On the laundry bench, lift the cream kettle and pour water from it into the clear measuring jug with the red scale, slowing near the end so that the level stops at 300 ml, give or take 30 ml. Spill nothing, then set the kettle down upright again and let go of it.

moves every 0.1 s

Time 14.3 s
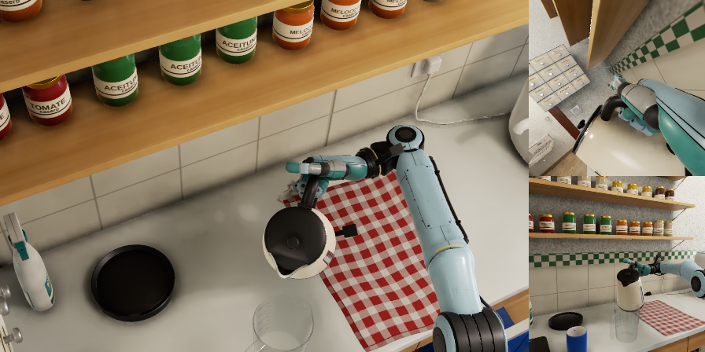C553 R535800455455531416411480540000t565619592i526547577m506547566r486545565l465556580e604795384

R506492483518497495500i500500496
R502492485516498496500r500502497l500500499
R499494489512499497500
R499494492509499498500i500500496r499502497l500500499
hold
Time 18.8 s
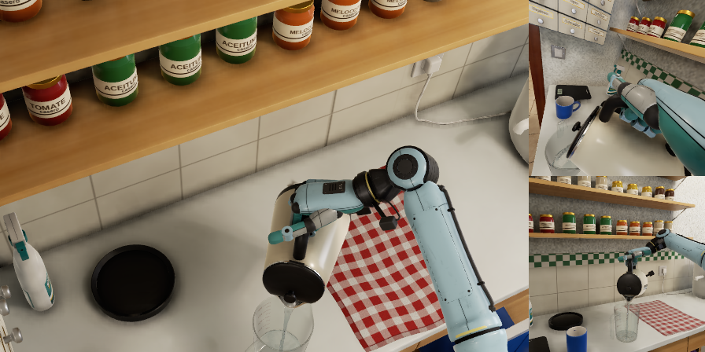C553 R530793431470592475406474520000t577614595i526545572m506546563r486544560l465554577e609789346

hold
R501497500
hold
R500497500
hold
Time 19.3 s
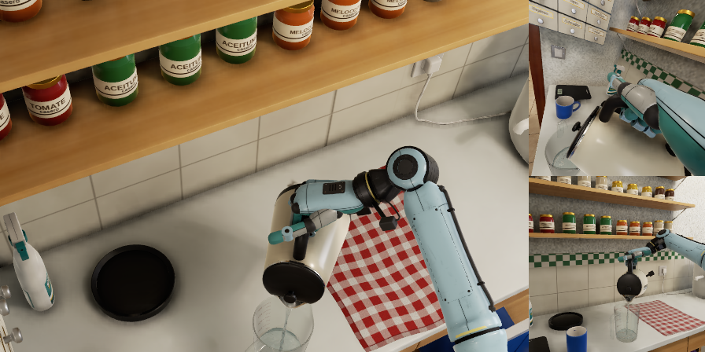C553 R530794431470592475406474520000t577614595i526545572m506546563r486544560l465554577e609789346

hold
hold
hold
hold
R501496499504500499500
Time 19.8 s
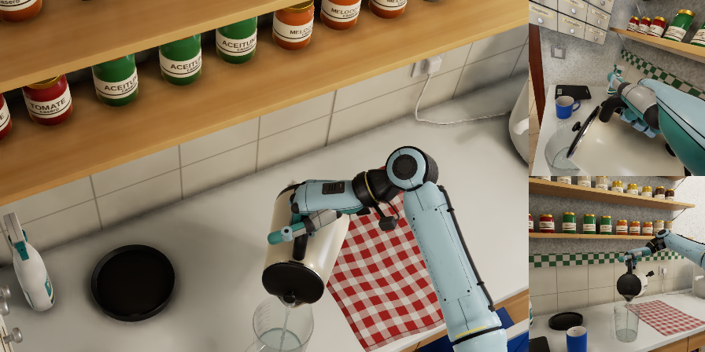C553 R530794431470592475406474520000t577614595i527545572m506546563r486544560l465554577e609789346

R501495498505500499500
R500495497
R500495496505500498500
R500495496506500498500
R500495496
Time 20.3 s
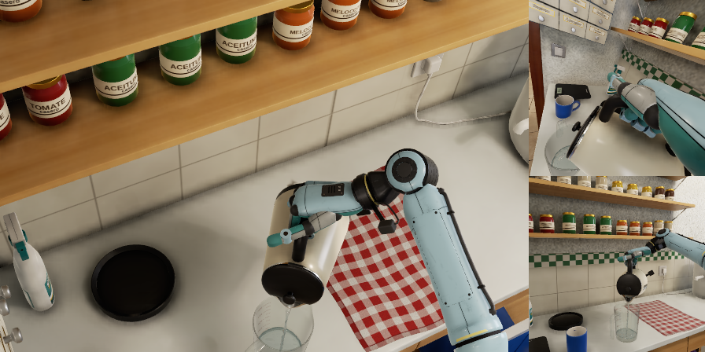C553 R529793430470593478405474520000t577614595i527545572m506546563r486544560l465554577e609789345

hold
hold
R501496500
hold
hold
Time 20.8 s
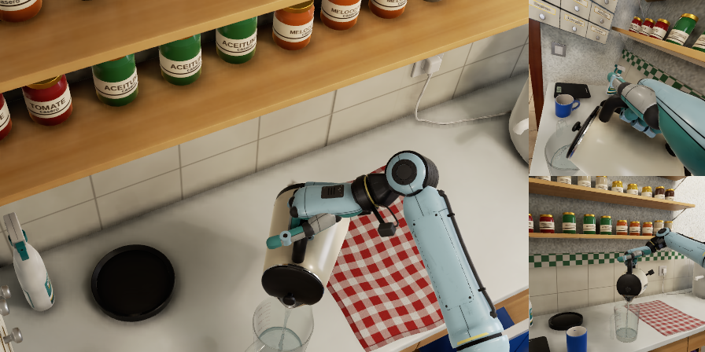C553 R529793429471593479405474519000t577614595i527545572m506546563r486544560l465554577e609789344

hold
hold
R501496499504500499500
hold
R500496498
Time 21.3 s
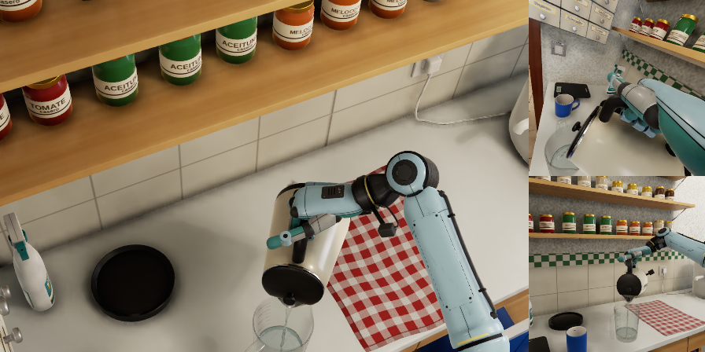C553 R529793429471593480405474519000t577614595i527545572m506546563r486544560l465554577e610789344

R500496498504500498500
R500496498505500498500
R500495498
hold
hold
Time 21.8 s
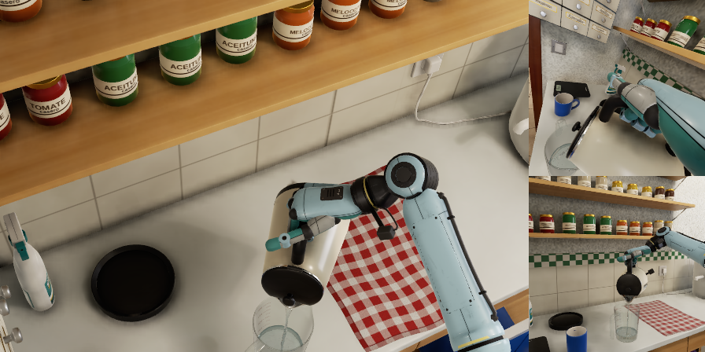C553 R529793428471594482405475519000t577614595i527545572m506546563r486544560l465554577e610789343

hold
hold
hold
hold
R501497499504500499500
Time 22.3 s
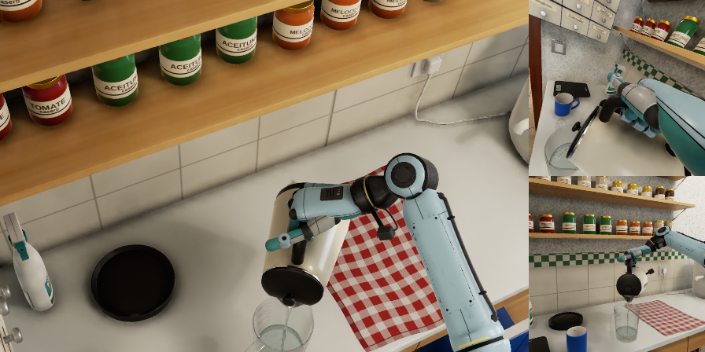C553 R529793428471594482405475519000t577614595i527545572m506546563r486544560l465554577e610789343

hold
R501496498
hold
R500496499504500499500
hold
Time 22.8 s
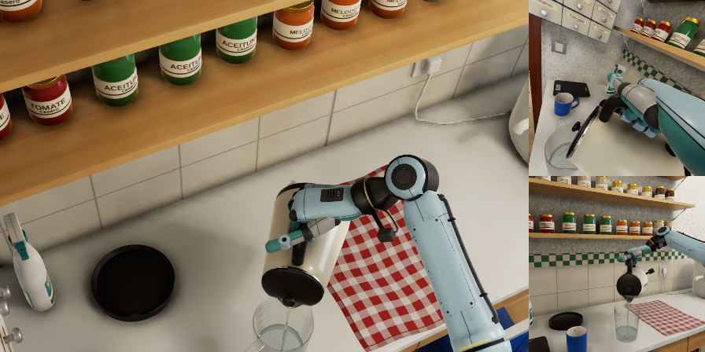C553 R529793428471594483405475518000t577614595i527545572m506546563r486544560l465554577e610789342

hold
R501497500
hold
hold
hold
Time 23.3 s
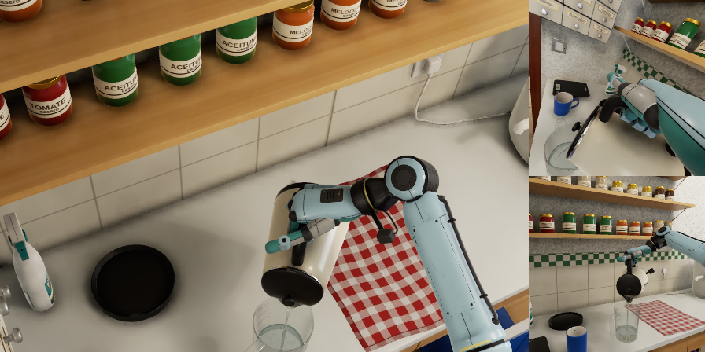C553 R529793428471595484405474518000t577614595i527545572m506546563r486544560l465554577e610789342

hold
hold
hold
R501496499
hold
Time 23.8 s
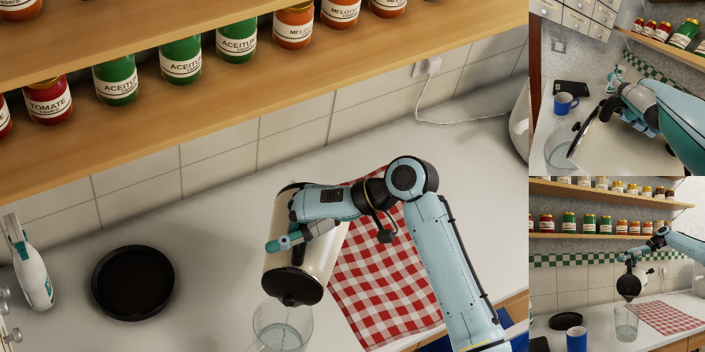C553 R529793428471595484405474518000t577614595i527545572m506546563r486544560l465554577e610789342

hold
R500496499503500498500
hold
R500496499504500499500
hold
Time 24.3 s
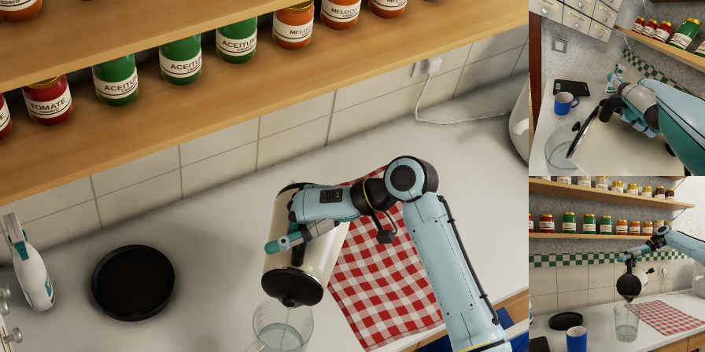C553 R529792427472595485405475518000t577614595i527545572m506546563r486544560l465554577e610789342

R501497499
R501497499
R501497499503500499500
R500496499
hold
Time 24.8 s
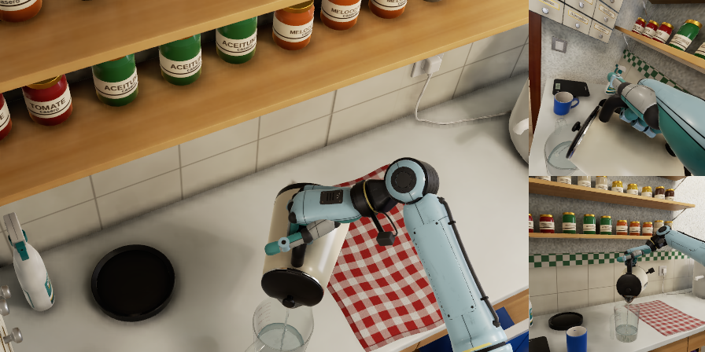C553 R529792427472595485405475518000t577614595i527545572m506546563r486544560l465554577e611789341

R500496499504500499500
hold
hold
R501497499
R501497499503500498500
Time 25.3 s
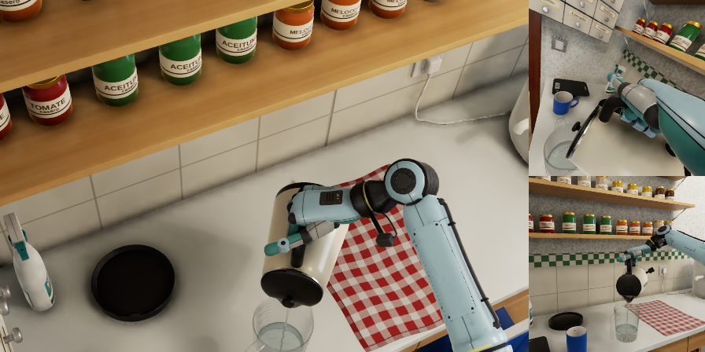C553 R529792427472595487405474518000t577614595i527545572m506546563r486544560l465554577e611789340

R501497500502500499500
R502499508497500500500
R505503517490500502500e492501523
R506507525484500503500e489501533
R507510527481500504500e489501536
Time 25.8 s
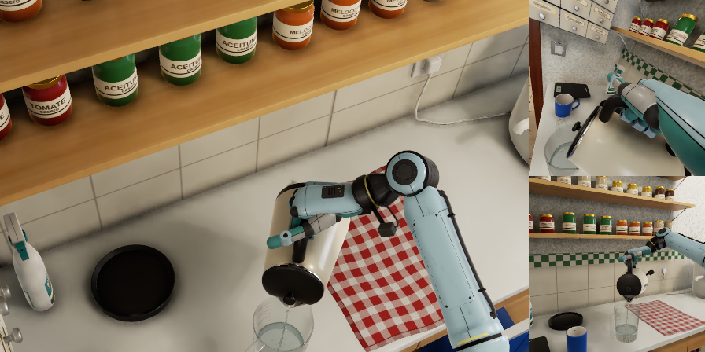C553 R530793430470593477406474520000t577614595i527545572m506546563r486544560l465554577e609790346

R505507520486500503500
R503503512
Rl500500498
R501497501501500499500
hold
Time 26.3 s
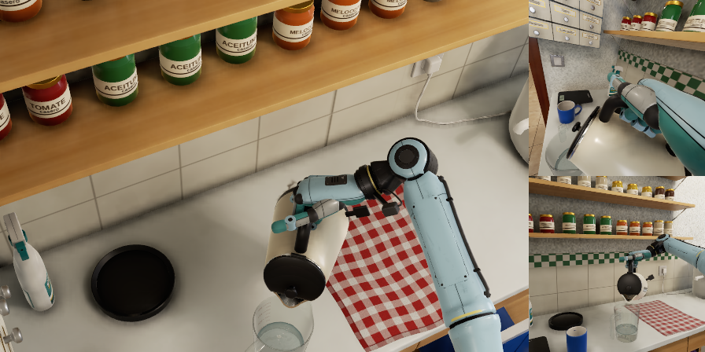C553 R531796435466587464407474524000t577614595i527545572m506546563r486544560l465554577e607790353

R501497500
hold
hold
Re500496499
Re501487497
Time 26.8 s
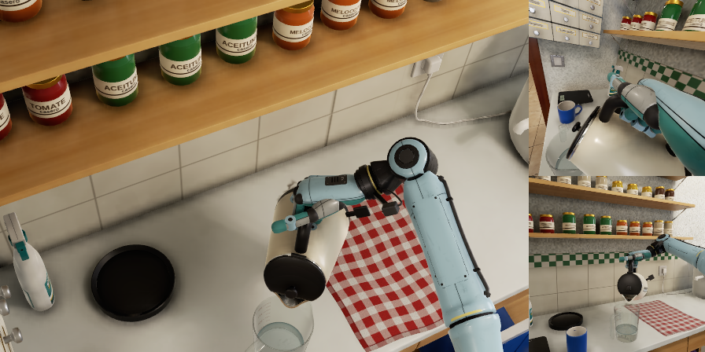C553 R531796435466587464406474524000t577614595i527545572m506546563r486544560l465554577e607789353

Re502478494
Re502472493
Re502470493
Re502470493
Re502468493
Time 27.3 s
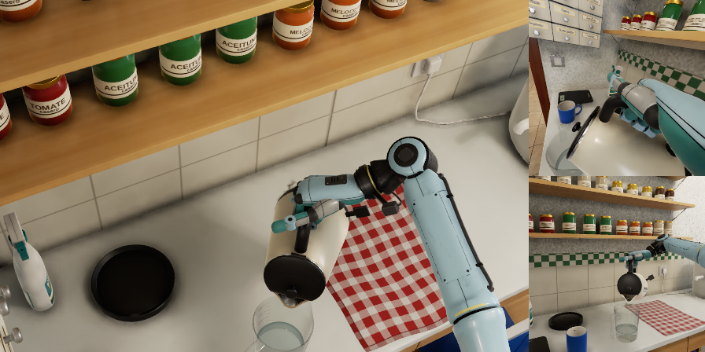C553 R531796435467587464406474524000t577614595i527545572m506546563r486544560l465554577e608781350

Re502466494
Re502470495
Re501470496
Re501465496
Re502459495
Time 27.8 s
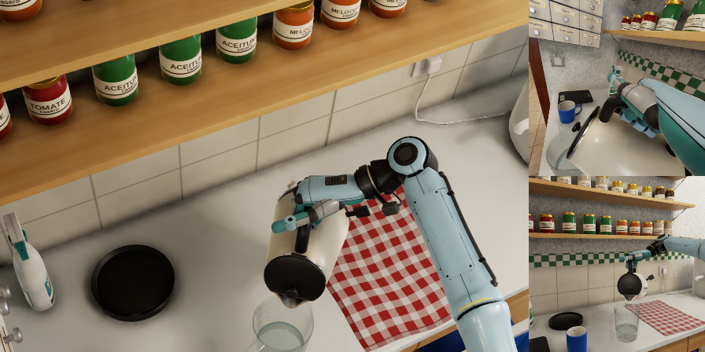C553 R531796435467587464406474524000t577614595i527545572m506546563r486544560l465554577e608775349

Re502452495
Re502448494
Re502448494
Re502448494
Re502447494
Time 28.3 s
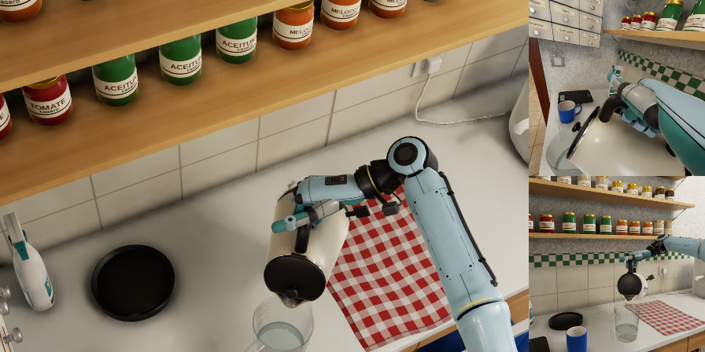C553 R531796435467587464406474524000t577614595i527545572m506546563r486544560l465554577e608775349

Re502447494
Re502447494
Re502447494
hold
hold
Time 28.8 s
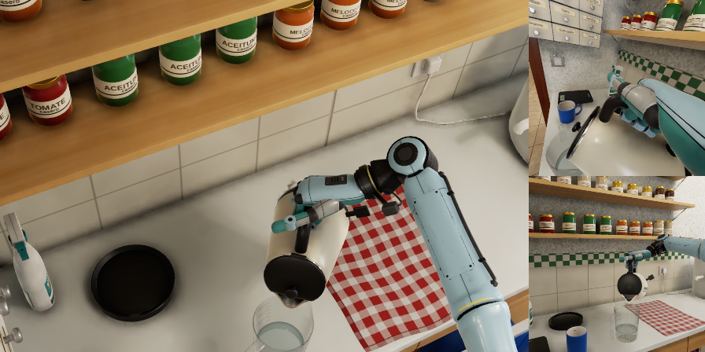C553 R531796435467587464406474524000t577614595i527545572m506546563r486544560l465554577e608775349

R501498502501500500500
R502500504499500500500
R503503509495500501500
R504506513491500502500
R505509518486500503500
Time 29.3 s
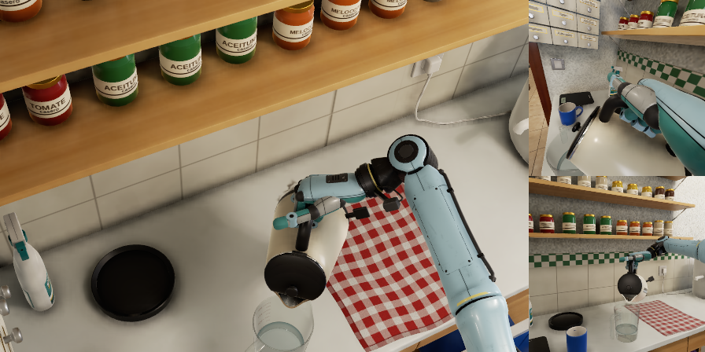C553 R531797436465584459407474525000t577614595i527545572m506546563r486544560l465554577e608775352

R505512522482500503500
R503513524480500504500
R501512525479502505500
R495509525479503507500
R490506524480505508500
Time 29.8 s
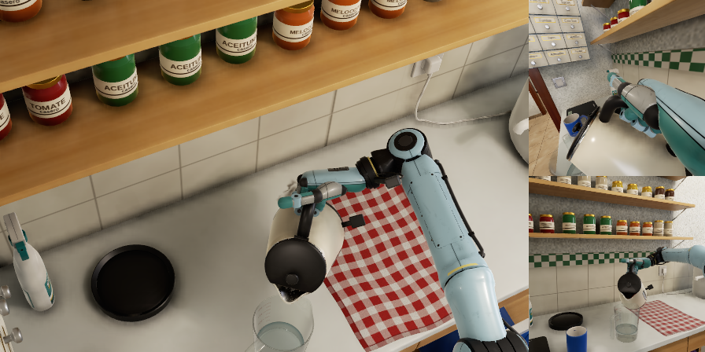C553 R532802445458566438410474534000t577614595i527545572m506546563r486544560l465554577e606778366

R483504523480507509500
R478503522481509510500
R473503520481510510500
R470504518481510510500
R467505515481511511500
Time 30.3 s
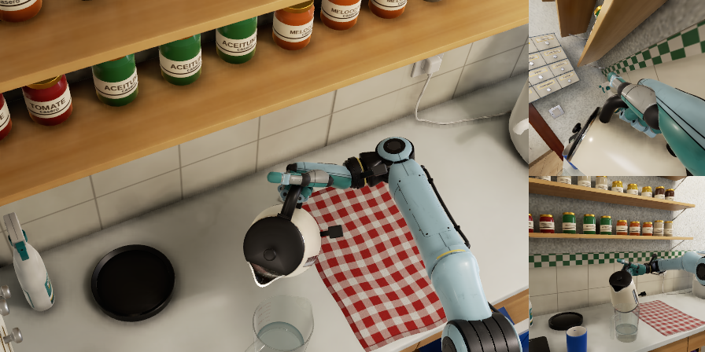C553 R524803452444542429417474549000t577614595i527545572m506546563r486544560l465554577e603781375

R465506513480511511500
R462508511480511511500
R459510509480511510500
R454512505480511510500
R449512503480511511500
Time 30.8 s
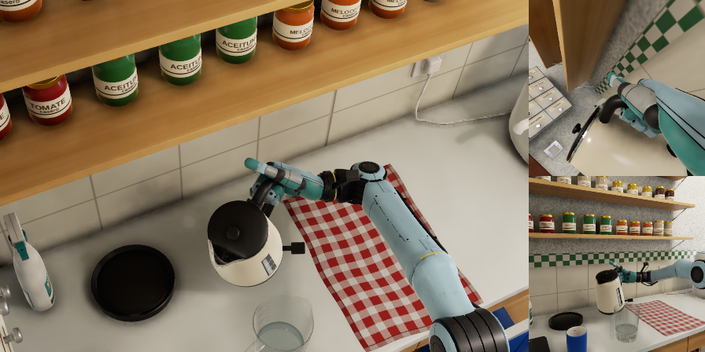C553 R506805458429510430430478568000t577614595i526545572m506546563r486544559l465554577e599784378

R444513501481511510500
R440512500482510510500r500501498
R435511499484509508500
R432510498486508507500e472515504
R430507498489507505500
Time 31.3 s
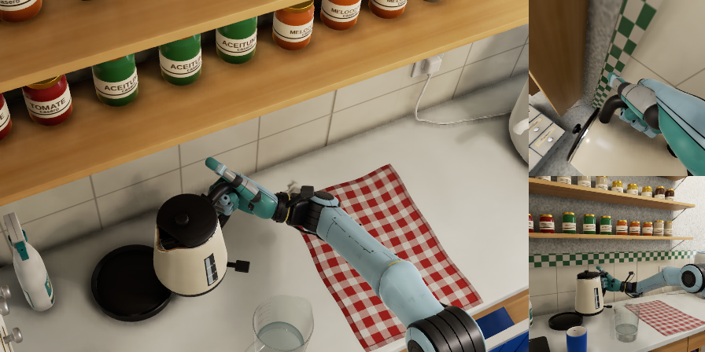C553 R484809460422487439441485579000t577614595i526545572m506546563r486544559l465554577e590789380

R431505497491505504500r500501497
R437506497493504503500
R446509497494503503500
R460510497496503502500
R472510497
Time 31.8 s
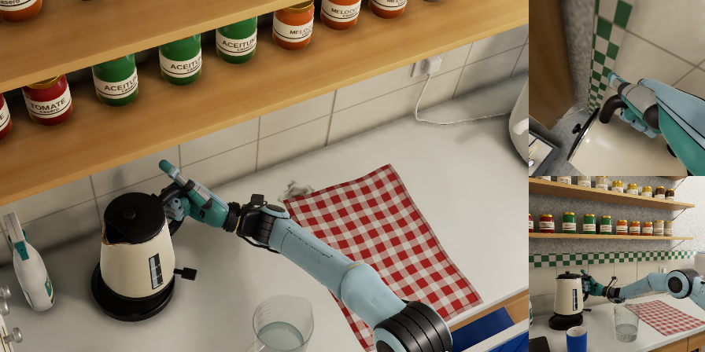C553 R457813461420477445446490583000t577614595i526545572m506546563r486544559l465554577e578795385

R484507498498502501500
R492505498
hold
R500499499498500501500
R500498499497500501500
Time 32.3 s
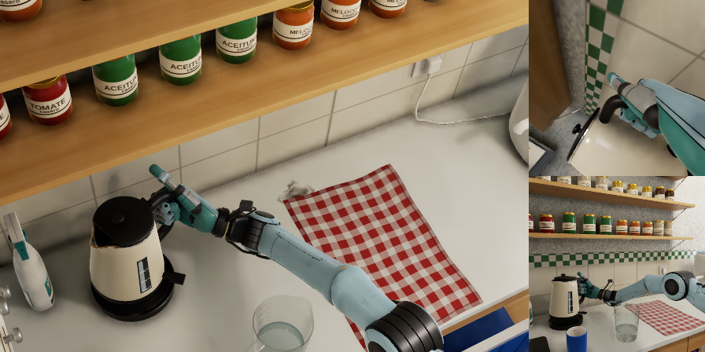C553 R453816461419476447447490584000t577614595i526545572m506546563r486544559l465554576e576797386

hold
R500498499497500501500
hold
hold
R500499499
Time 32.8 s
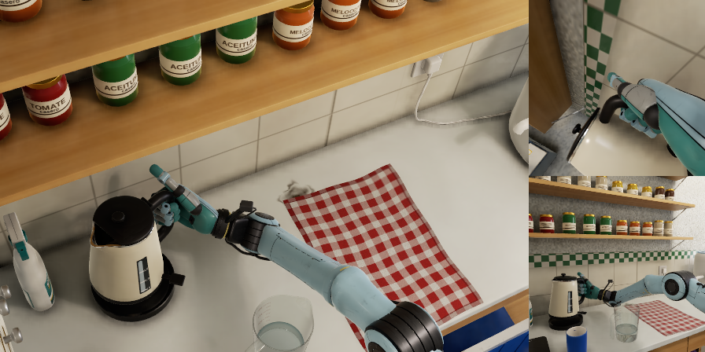C553 R453816461419474447447492585000t577614595i526545572m506546563r486544559l465554576e576797385

R500501499499499499500
R500505498499498498500
R500508497499497497500
R500511497499497497500
R500512498499497497500
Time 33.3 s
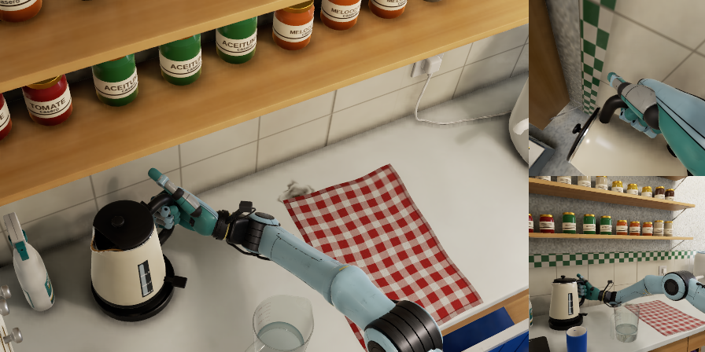C553 R453819460420477445445494583000t577614595i526545572m506546563r486544559l465554576e576797386

R500511499
R500510500
R500507500
R500504500
hold
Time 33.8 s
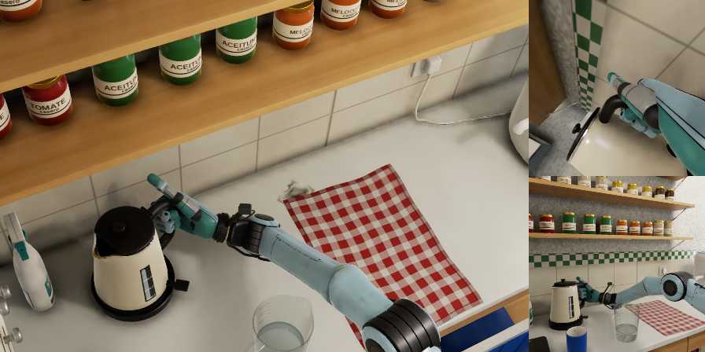C553 R453823460420478444443494582000t577614595i526545572m506546563r486544559l465554577e575798387

hold
R501504500500500500500i500501497m500502498r500501498l500500499
R502504500i500503512m500500515r500501513l500500506
R502504500500500499500i499519538m500513545r500510543l499510521
R503504500500500497500i501547550m500546565r499540562l498521527
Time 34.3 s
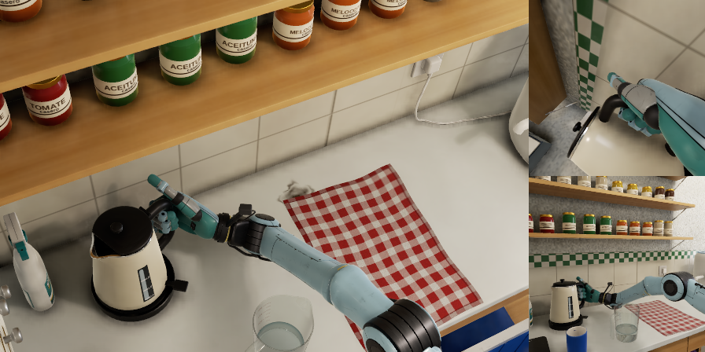C553 R453824460420479443443494582000t577614595i527546579m506544570r486543566l466554580e575798387

R506504500501500494500i501551538m499550551r498548550l497527523
R509503500502499492500i501529515m500537524r498536523l497519511
R510503502503499490500i501512502m500515506r499514506
R509504504504499490500i500502500m500508501r500506502
R506503508503500491500
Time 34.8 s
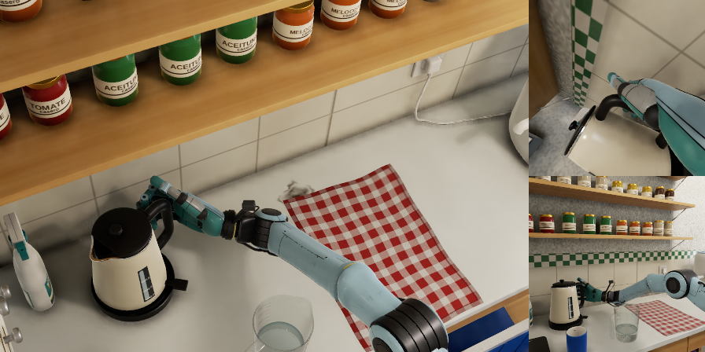C553 R456826460419489442442498582000t577614595i527595625m506596632r484590626l462581608e578795386

R504502513503500493500m500504500
R507501520
R514501525502500496500
R524500528502500496500
R532494529503500496500
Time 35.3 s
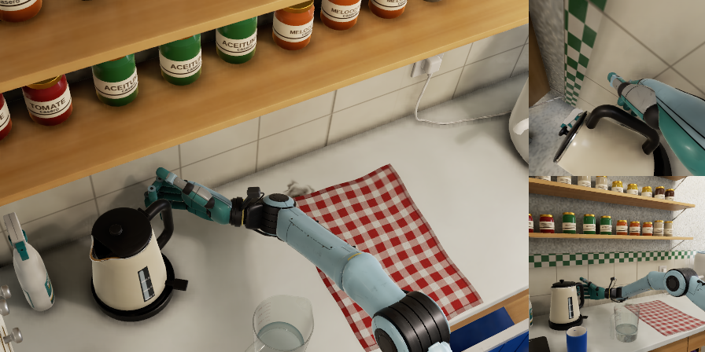C553 R461827468418497442442500582000t577614595i527595625m506600632r484593626l462581608e579794390

R538486528504500496500
R541478525504500495500
R540469521504500495500
R538467517504500495500
R530471513503500496500
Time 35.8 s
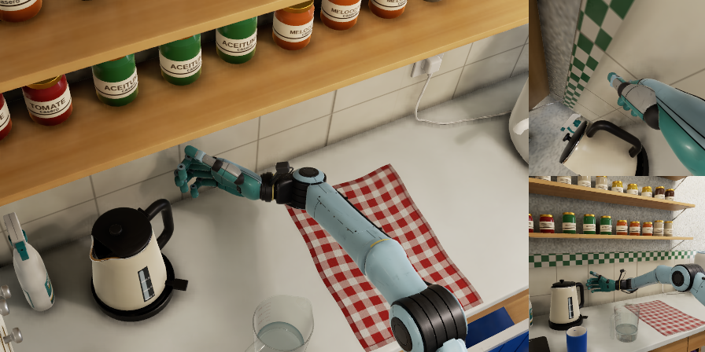C553 R477819477418505442442500582000t577614595i527595625m506600632r484593626l462581608e586789391

R522478509503500497500
R512487504
R506494502
hold
hold
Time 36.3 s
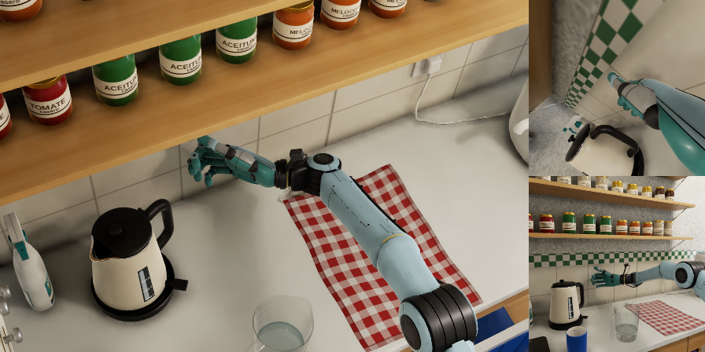C553 R483813479419509443442500582000t577614595i527595625m506600632r484593626l462581608e589787390

hold
hold
hold
hold
hold
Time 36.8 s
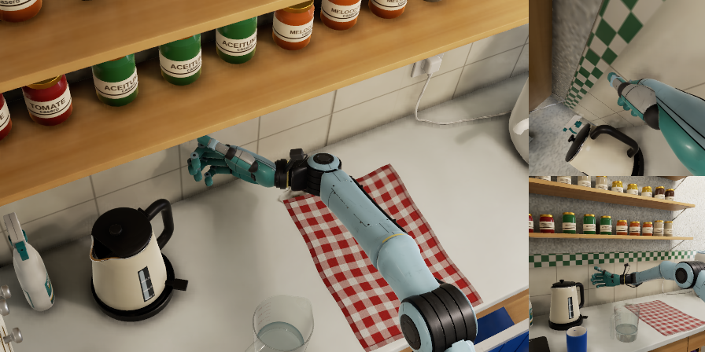C553 R483813479419509443442500582000t577614595i527595625m506600632r484593626l462581608e589787390

hold
hold
hold
hold
hold
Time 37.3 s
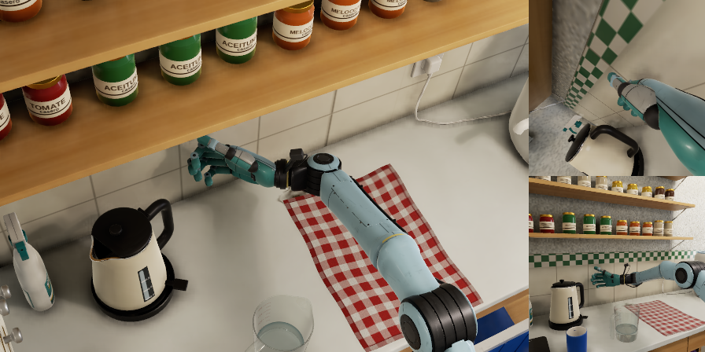C553 R483813479419509443442500582000t577614595i527595625m506600632r484593626l462581608e589787390

hold
hold
hold
hold
hold
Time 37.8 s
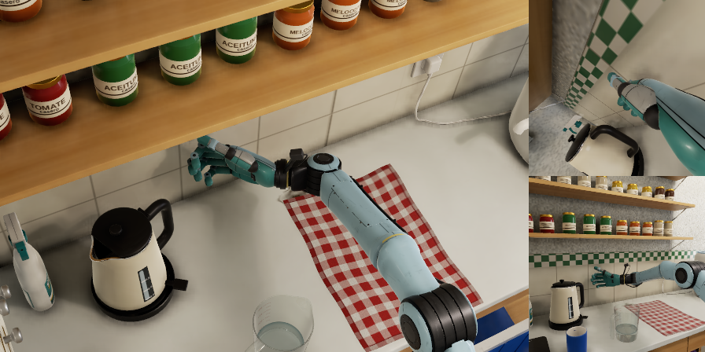C553 R483813479419509443442500582000t577614595i527595625m506600632r484593626l462581608e589787390

done
